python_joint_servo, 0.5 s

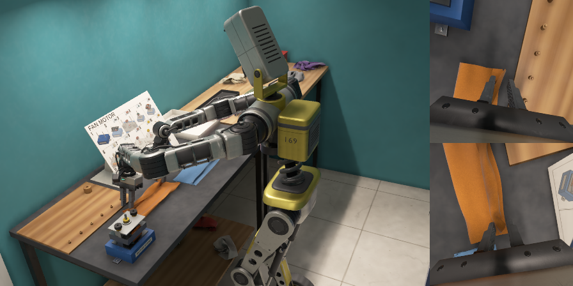R joints 71 -11 -80 54 -107 76 -26, 469 159 30, 1 26 -97, 100 -2 0, 26. L joints 86 52 -103 87 76 -82 -54, 486 355 30, 0 25 -97, 100 -2 0, 26. Torso joints 427. Base. Camera -476 1312 970, 44 -76 -47, -88 -47 -7
right.servo_j([1.235, -0.194, -1.388, 0.947, -1.869, 1.331, -0.451])
right.gripper.move(0.026)
left.servo_j([1.505, 0.906, -1.802, 1.510, 1.333, -1.437, -0.938])
left.gripper.move(0.026)
torso.move(0.427)
base.move(0.000, 0.000, 0.000)

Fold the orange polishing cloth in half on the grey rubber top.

right.servo_j([1.295, -0.206, -1.357, 0.922, -1.834, 1.377, -0.467])
left.servo_j([1.553, 0.896, -1.769, 1.488, 1.361, -1.503, -0.973])
